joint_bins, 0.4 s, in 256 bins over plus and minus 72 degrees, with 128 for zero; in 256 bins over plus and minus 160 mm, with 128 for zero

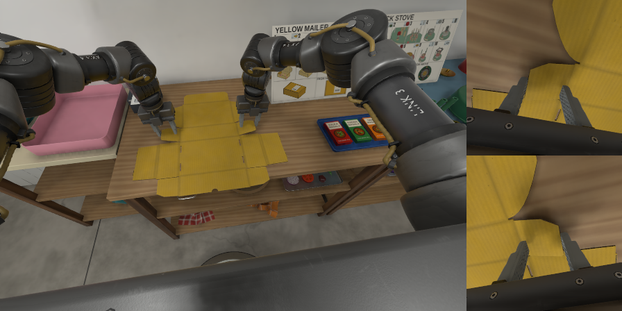R joints 96 8 -123 60 -61 23 -33, 644 -148 34, 0 6 -100, 0 -100 -6, 51. L joints 96 11 -123 62 -62 22 -35, 643 176 34, 0 -6 -100, 1 -100 6, 52. Torso joints 689. Base. Head -8 55. Camera 121 -10 574, 57 -8 -82, -14 -99 0

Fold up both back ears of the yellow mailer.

129 129 128 124 129 133 124 116 128 124 128 121 128 133 126 116 128 128 128 128 128 128
